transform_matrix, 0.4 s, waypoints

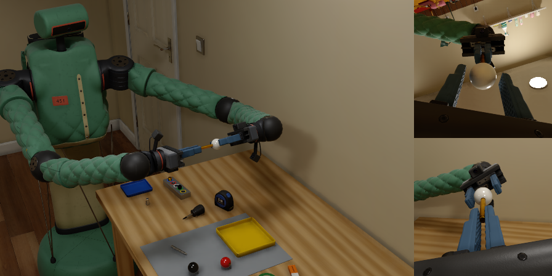R 979 285 357, -17 99 -2, 96 17 23, 8. L 965 366 357, 17 -99 1, 85 15 50, 47. Camera 2347 -206 1117, -84 32 -44, 37 93 -2
right matrix: -0.232 0.958 -0.169 0.979 -0.023 0.169 0.985 0.285 0.972 0.233 -0.018 0.357; gripper: 0.008
left matrix: 0.498 0.850 0.170 0.965 0.075 0.153 -0.985 0.366 -0.864 0.503 0.012 0.357; gripper: 0.047

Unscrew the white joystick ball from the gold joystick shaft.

right matrix: 0.605 0.777 -0.174 0.979 0.117 0.129 0.985 0.284 0.788 -0.616 -0.013 0.358; gripper: 0.000
left matrix: 0.976 0.135 0.171 0.965 0.168 0.034 -0.985 0.364 -0.139 0.990 0.010 0.357
